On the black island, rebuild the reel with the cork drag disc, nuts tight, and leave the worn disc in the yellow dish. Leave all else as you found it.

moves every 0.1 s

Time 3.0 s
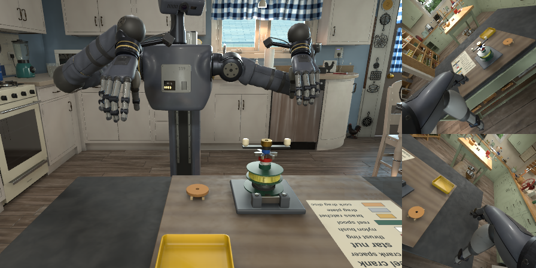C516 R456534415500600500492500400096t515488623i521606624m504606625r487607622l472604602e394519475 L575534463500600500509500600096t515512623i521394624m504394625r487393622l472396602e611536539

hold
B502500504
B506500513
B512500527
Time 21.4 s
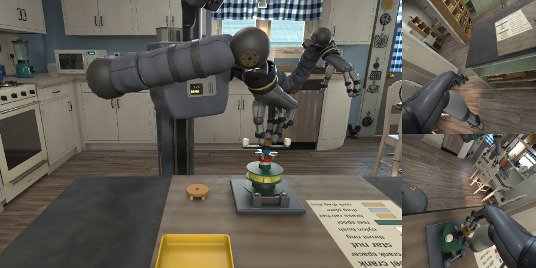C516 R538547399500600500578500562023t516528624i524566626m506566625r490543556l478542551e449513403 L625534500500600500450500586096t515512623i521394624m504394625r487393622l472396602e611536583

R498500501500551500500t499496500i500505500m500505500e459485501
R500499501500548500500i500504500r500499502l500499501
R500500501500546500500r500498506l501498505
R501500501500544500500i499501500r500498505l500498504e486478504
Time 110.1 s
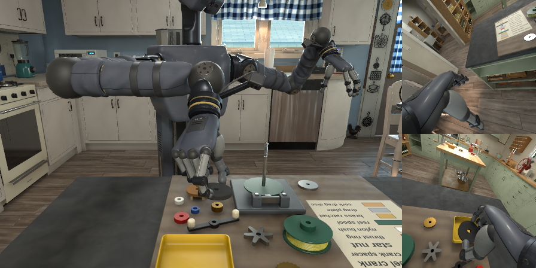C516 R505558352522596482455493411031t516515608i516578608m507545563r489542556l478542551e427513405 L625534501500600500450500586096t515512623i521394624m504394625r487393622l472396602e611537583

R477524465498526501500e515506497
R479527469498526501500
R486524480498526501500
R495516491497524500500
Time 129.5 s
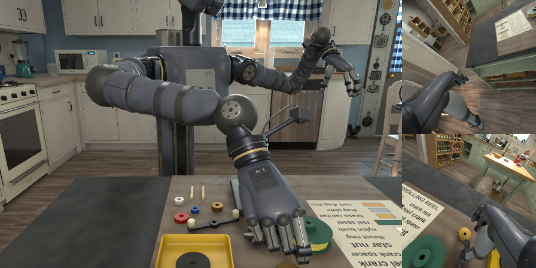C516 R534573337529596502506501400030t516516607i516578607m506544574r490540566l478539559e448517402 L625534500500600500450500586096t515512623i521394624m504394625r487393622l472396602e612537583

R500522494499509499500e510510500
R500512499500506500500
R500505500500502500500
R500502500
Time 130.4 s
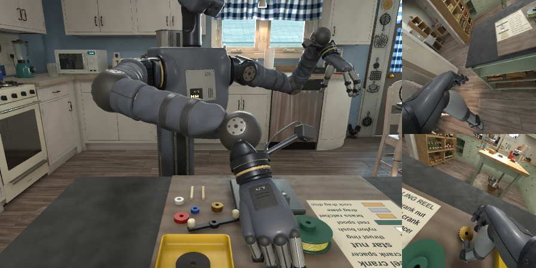C516 R534579336529596500499500400030t516516607i516578607m506544574r490540566l478539559e451521403 L625534501500600500450500586096t515512623i521394624m504394625r487393622l472396602e612537583

R500515500
R500512500t501503499i501496500
R499508500t501505499i501495500
R499504500
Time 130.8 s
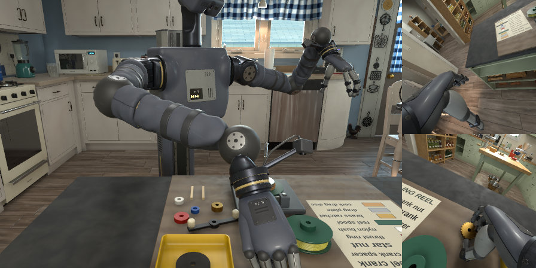C516 R534585336529596500500500400026t516518606i517575607m506544574r490540566l478539559e452524403 L625534501500600500450500586096t515512623i521394624m504394625r487393622l472396602e612537583

Rt500504500i500495500
R500500500t500503500i500495500
hold
Rt500499500i500499500
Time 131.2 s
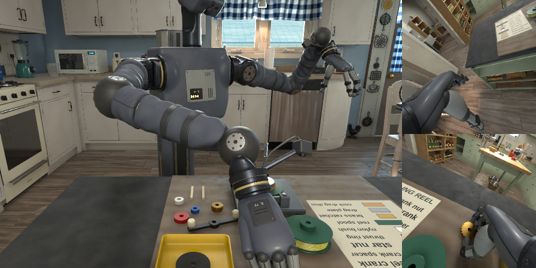C516 R534585336529596500499500400021t516521606i517571608m506544574r490540566l478539559e452524403 L625534501500600500450500586096t515512623i521394624m504394625r487393622l472396602e612537583

Rt500503499i500496498m500500498r500501498l501500498
Rt500507498i501493497m500500497r500500497
R500499500t500508498i501492497m500500497r500500497l501500497
R500492500t501509498i501490497m500500497r500500497
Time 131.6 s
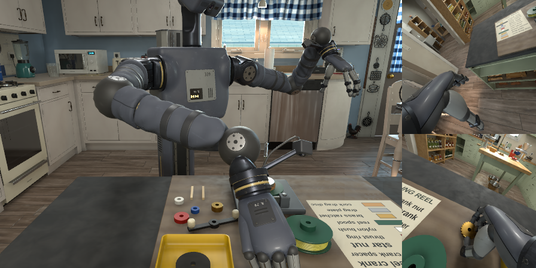C516 R534585336529596500499500400020t516522606i517570607m506544571r490540563l479539557e452524403 L625534500500600500450500586096t515512623i521394624m504394625r487393622l472396602e612537583

R500482502500498500500m500500497r500500497l501500497
R500468507500496500500t501510497m500500497r500500497
R500458515500495500500m500500497r500500497l500500498e485476498
R501456524500494500500m500500497r500500497l500500498
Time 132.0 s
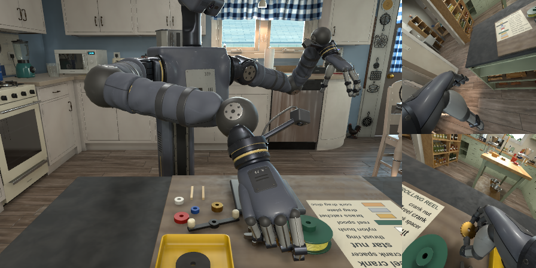C516 R534570341529596501505500400020t517522607i517570608m506544567r491540560l479539554e448518402 L625534500500600500450500586096t515512623i521394624m504394625r487393622l472396602e612537583

R502459531500494500500
R503464536500494500500i502490496m500500497r500501498l500501498
R503467539500494500500
R502471542501493500500
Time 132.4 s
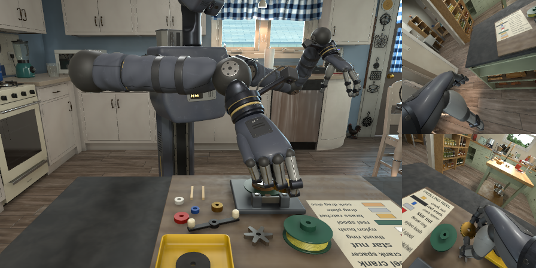C516 R536555357529596504514499401020t517522607i517570608m506544564r491541557l479540552e440510403 L625534500500600500450500586096t515512623i521394624m504394625r487393622l472396602e612537583

R502474545501493500500m500501499r499501499l500501499e487483503
R503477547501494500500
R504481548500494501500
R504485549500494501500r500502499l500501500
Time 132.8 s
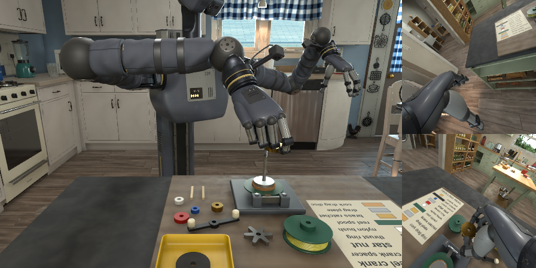C516 R537546378528596506524499403020t517522607i517570608m506545563r490541557l478541551e436504404 L625534501500600500450500586096t515512623i521394624m504394625r487393622l472396602e612537583

R503489549501494500500
R503496547501493500500e499494501
R503504542501493500500e500498500
R502509528501494500500e501501500
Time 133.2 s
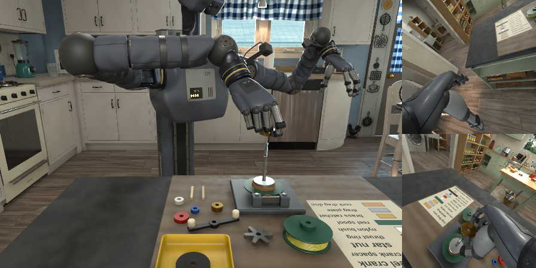C516 R538545397528596509533500406020t517522607i517570608m506545563r490543556l478542551e436502404 L625534501500600500450500586096t515512623i521394624m504394625r487393622l472396602e612537583

R501511512501494500500
R500508504
R499505501
R500502501
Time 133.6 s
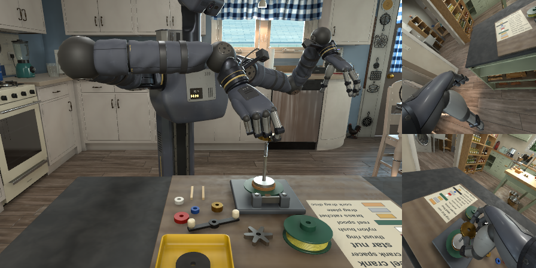C516 R538548399527596511537500407020t517522607i517570608m506545563r490543556l478542551e435503404 L625534500500600500450500586096t515512623i521394624m504394625r487393622l472396602e612537583

hold
hold
hold
R499502499
R498505499
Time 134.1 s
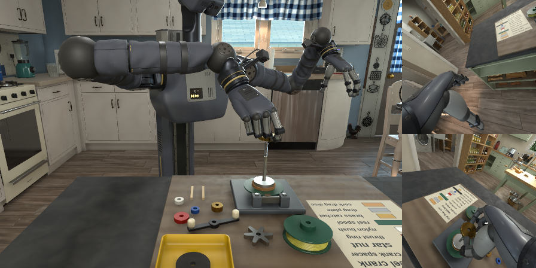C516 R538549399527596511537500407020t517522607i517570608m506545563r490543556l478542551e435503404 L625534501500600500450500586096t515512623i521394624m504394625r487393622l472396602e612537583

R499508499
R500511500
R500518500
R500525500
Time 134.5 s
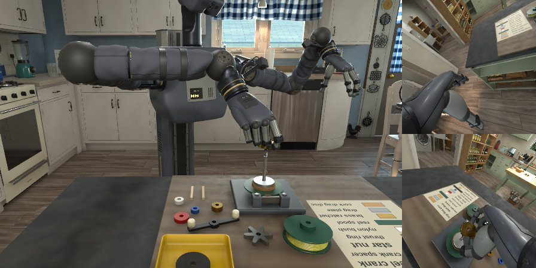C516 R538554399527596511537500407020t517522607i517570608m506545563r490543556l478542551e435506404 L625534501500600500450500586096t515512623i521394624m504394625r487393622l472396602e612537583

R499534500
R500539500e501518498
R500535500e504514499
R500527500
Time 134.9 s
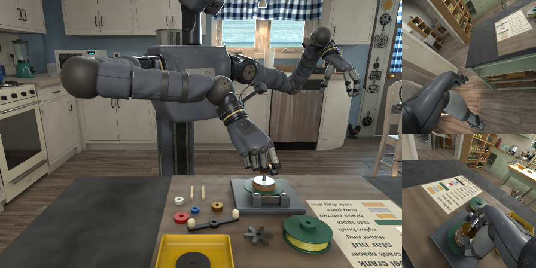C516 R538569399527596511537501407020t517522607i517570608m506545563r490543556l478542551e436513403 L625534500500600500450500586096t515512623i521394624m504394625r487393622l472396602e612537583

R499517500
R500508500t499507498i501492498
R500501500t500502499i500497499
Rt500499500i500501500
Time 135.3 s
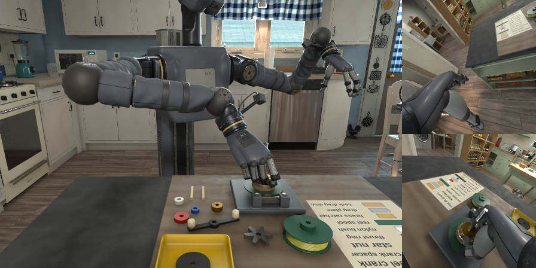C516 R538574399527596511537500407020t517522607i517570608m506545563r490543556l478542551e436516403 L625534501500600500450500586096t515512623i521394624m504394625r487393622l472396602e612537583

Rt500497500i500502500
Rt500496500i500503500
Rt499496500i500504500
Rt499497500i499505499m500499505r500498504l501498502
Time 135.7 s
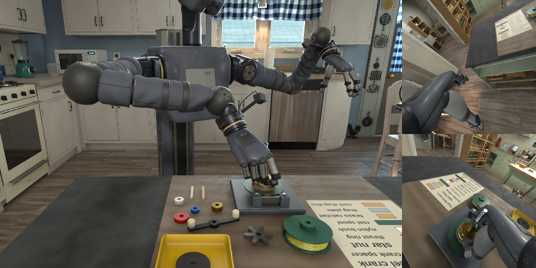C516 R538574399527596511537500407026t517518607i517574608m506545563r490543556l478542551e436516403 L625534501500600500450500586096t515512623i521394624m504394625r487393622l472396602e612537583

Rm500498507r500499503l501497503
R500497500m500499507r500498507l500498505
R500486500i500501500m500500506r500500504
R499473500t500504500i500496501m500501505r500499506l500500505
